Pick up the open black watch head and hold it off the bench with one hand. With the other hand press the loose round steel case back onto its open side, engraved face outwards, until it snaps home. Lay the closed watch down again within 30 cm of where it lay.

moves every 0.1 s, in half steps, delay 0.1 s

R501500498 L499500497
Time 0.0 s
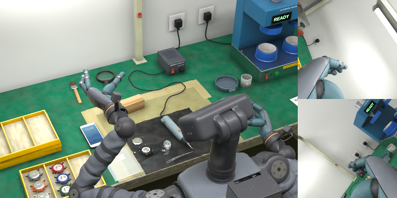C539 R583785585408485537539486591096t515488623i521606624m504606625r487607622l472604602e635823487 L467730566517483597598494482096t515512623i521394624m504394625r487393622l472396602e451792498

Rm500498500
Ri498500500m500481499r500489501l500498501
Ri496500500m500456485r500458494l502476507
Ri495500500m502445462r502437467l506446496
Rm502460456r503450448l507439468
Ri498500500l504464454
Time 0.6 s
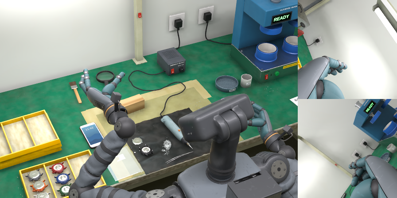C539 R583785585408485537539486591080t515488623i517606624m504561609r488562613l474576609e635823487 L467730566517483597598494482096t515512623i521394624m504394625r487393622l472396602e451792498

Rl502490464
Rm500499494l500500487
Rm500500495r500501495l500500495
Rl500500497 Lm500502500
Rr500500498l501500498 Li498500500m500519499r500511501l500502501
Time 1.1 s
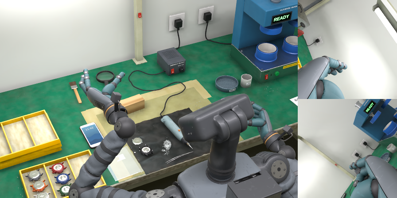C539 R583785585408485537539486591072t515488623i515605624m506543575r490540568l478539561e635823487 L467730566517483597598494482096t515512623i521394624m504394625r487393622l472396602e451792498

Rr500500499 Li496500500m500544485r500542494l502524507
Li495500500m502555462r502563467l506554496
Lm502540457r503550448l507561468
Li498500500m502517469l505538455
Ll501511465
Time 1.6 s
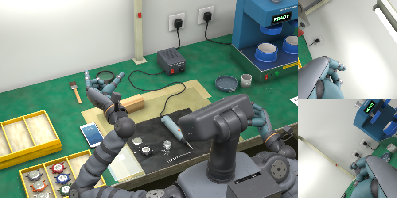C539 R583785585408485537539486591072t515488623i515605624m506544574r490540566l479539560e635823487 L467730566517483597598494482071t515512623i516396624m506455585r490460580l478459586e451792498

Lm500501494l500500486
Li500501500m500500496r500500495l500499494
R492502497499498497500t500506501i500495501 L501506498499502502500t500494501i500506501
R481508497501494491500t500511501i500489501 L501516503494506506500t500489501i500511501
R462516500501488484500t500512501i500488501 L500532507488510511500t500488501i500514498
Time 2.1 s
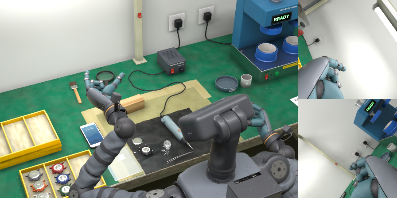C539 R581785585407487536537486592066t515491624i515602625m506544574r490540566l479539560e635823487 L467732566518485597598495481065t515509624i516399625m506456575r490460567l478461560e451793498

R445524501498482477500t500513500i500487500 L501550510483514515500t500489499i500514492
R433526500498480473500t500512500i500488500 L500560512479518518500t500490493i500513484
R431528501499480471500t500506500i500493500r500500499l500501499 L500562514478518519500t500488485i500510485
R429530500498478470500t501519499i501481499m501500497r500500497l500500498 L500562514478518519500t501489484i500503492e486508448
R429530500498478470500t500503500i500497500m501500500r499500500l499500500 L502564515477520521500t500492494i500503497m500500499
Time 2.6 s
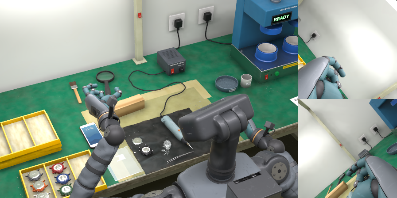C539 R564793585402510519516480597040t515508624i516584625m506544574r490540566l479539559e638823498 L468747570533506594594506467034t516488614i516422609m506456575r490460566l479461560e448798487

R428528502499478471500t500513499i500489499m500500499r500500499l500500499 L503564514477520521500t500492501i502509497m500500497r500499498l501499498
R428528502499478471500t499494500i499508500m500500502r500500501l500500501 L502562515478518519500t499500500i500501500m501500500r500499500l501500500
R428528502498478470500 L502562515478518519500t500496496i500503499m500500499r500500499l500500499
R429528500498480470500m500500501r500500501 L502564515477520521500t500503496i499495501m500500501r500500501l500500501
R429530500499480471500 L504564517477520521500
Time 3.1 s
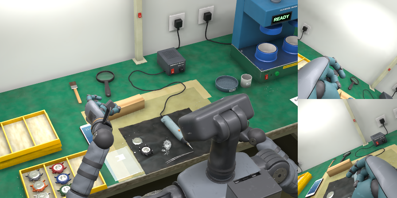C539 R544803584407537498490480597035t515513624i515581625m506543574r490540566l479539559e637821520 L469766575546533582584513447024t516481608i516426607m506456573r490460565l479461559e446798476

R426530501499478471500 L504562517478518519500m500500501
R426528501498478470500 L504562517478518519500
R425528499498478470500 L504564517477518521500
R425528499499478471500 L505562518477518521500
R425528499498478473500 L505562518477518521500
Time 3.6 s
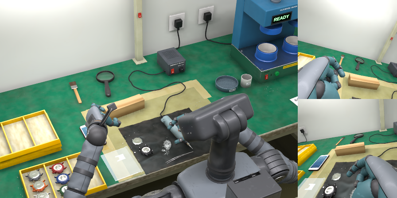C539 R523813584424562479465488593037t515511624i515583625m506543574r490540566l479539560e624819542 L469785580551559563570514430029t516484607i516422607m506456574r490460566l479461560e445797476

R426528498498478473500 L505564518477520521500
R428528497498480473500 L505564518478520519500
R442522499501484477500 L505562518478518519500
R461514499501488484500 L507564519477518521500
R481508500500494493500 L507562519479518522500
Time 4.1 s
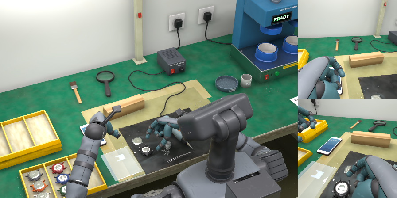C539 R505821583447578467447500585037t515511624i515583625m506543574r490540566l479539560e602815556 L470804584547580538553509416029t516484607i516422607m506456574r490460566l479461560e447797484

R496502500 L508558517480518520500
R501498498 L506548513483514515500
L505534508489508510500
L502518504494504506500
L502504501498502503500
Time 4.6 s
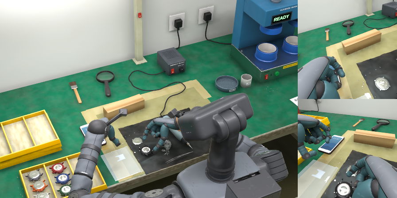C539 R504821583449579466445501584037t515511624i515583625m506543574r490540566l479539560e599814558 L471818587539590519541501409029t516484607i516422607m506456574r490460566l479461560e450797493

hold
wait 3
L502498497
R504498498
hold
hold
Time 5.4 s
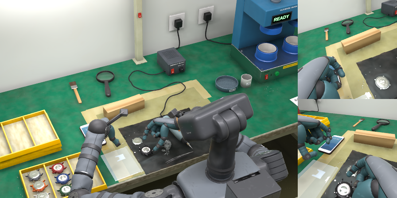C539 R504821583449579466445501584037t515511624i515583625m506543574r490540566l479539560e599814558 L471818588538591518540501409029t516484607i516422607m506456574r490460566l479461560e450797493

R498502499
R492514502
R485528502
R483534504501500498500
R486532503
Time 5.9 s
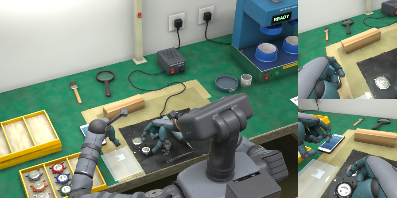C539 R502825584449579466445501584037t515511624i515583625m506543574r490540566l479539560e598815557 L471818588538591518540501409029t516484607i516422607m506456574r490460566l479461560e450797493

R493526500500500500500
R498522499
R499512497
hold
L503500499
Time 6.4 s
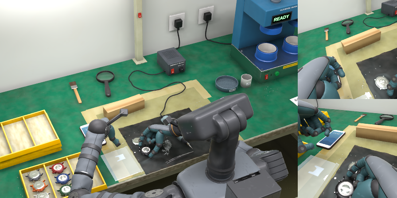C539 R500831584449579466445501584038t516511624i515583625m506543574r490540566l479539560e596817555 L471818587538591518540501409029t516484607i516422607m506456574r490460566l479461560e450797493

Rt499506500i500495500
hold
Ri500495500
R501504498i500495500
hold
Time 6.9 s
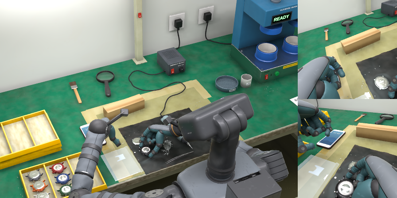C539 R500831584449579465445501584034t516512624i515578625m506543574r490540566l479539560e596817555 L472818588538591518540501409029t516484607i516422607m506456574r490460566l479461560e450797493

Rt499500500i500496500
Ri500496500
Ri500496500
Rt499501500i500496500
Ri500496500
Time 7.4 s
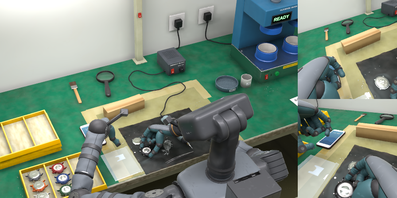C539 R500831584449579465445501584032t516511624i515572625m506543574r490540566l479539560e596817555 L471819588538591518540501409029t516484607i516422607m506456574r490460566l479461560e450797493

Ri500496500
Ri500496500
Rt499503500i500499500
Rt499509500i500495499m500500499r500500499l500500499
Rt499514499i501490497m500500497r500500497l501500497
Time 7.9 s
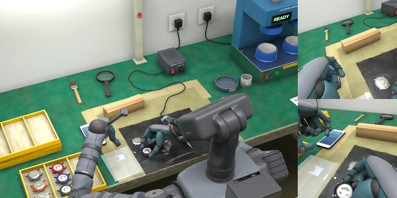C539 R500831584449579465445501584030t516511624i515568625m506543574r490540566l479539560e596817555 L471818588538591518540501409029t516484607i516422607m506456574r490460566l479461560e450797493

Rt500517498i502487496
Ri502488497m500500497r500500497l501501497
Rt500518498i502488497m500500497r500500497l501501497
Rm500500497r500500497
Ri501488497m500500497r500500497l500500498
